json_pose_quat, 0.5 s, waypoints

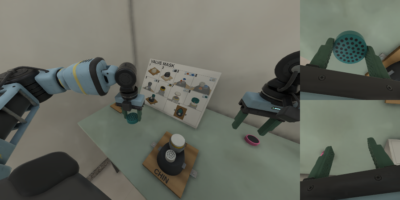R 558 -158 166, 0 -1 -100, -11 99 -1, 64. L 473 263 98, 0 1 -100, 23 -97 -1, 58. Base. Camera 217 40 443, 71 37 -60, 46 -89 0
{"right": {"position": [0.558, -0.158, 0.166], "rotation": [0.002, 0.055, -0.998, 0.003], "gripper": 0.064}, "left": {"position": [0.473, 0.263, 0.098], "rotation": [0.005, -0.993, -0.117, 0.000], "gripper": 0.058}, "base": [0.000, 0.000, 0.000]}

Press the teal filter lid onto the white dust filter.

{"left": {"position": [0.452, 0.094, 0.147], "rotation": [0.004, -0.993, -0.117, 0.002], "gripper": 0.048}}
